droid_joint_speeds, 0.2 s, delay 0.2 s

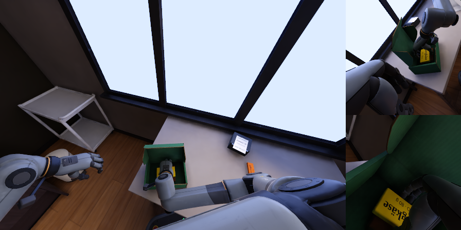R joints 13 30 -80 104 -21 -84 99, 365 -34 820, 3 -5 -100, 98 -20 4, 61, tips 16 7 123, 27 84 125, 6 85 124, -16 85 121. L joints -23 59 9 139 82 -71 -38, 369 267 1029, 0 1 -100, -40 92 1, 31, tips 16 -23 123, 26 -70 124, 6 -71 125, -15 -71 121. Torso joints 791. Base. Head -14 46. Camera 128 -20 1547, 67 -17 -72, -25 -97 0

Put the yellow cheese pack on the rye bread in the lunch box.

[0.00, 0.02, 0.02, 0.08, 0.01, -0.06, -0.04, 0.31, 0.000, 0.000, 0.000, 0.000, 0.000, 0.000, 0.000, 0.000, 0.000, 0.000, 0.000, 0.000, 0.00, 0.00, 0.00, 0.00, 0.00, 0.00, 0.00, 0.68, 0.000, 0.000, 0.000, 0.000, 0.000, 0.000, 0.000, 0.000, 0.000, 0.000, 0.000, 0.000, 0.000, 0.000, 0.000, 0.00, 0.00, 0.00]
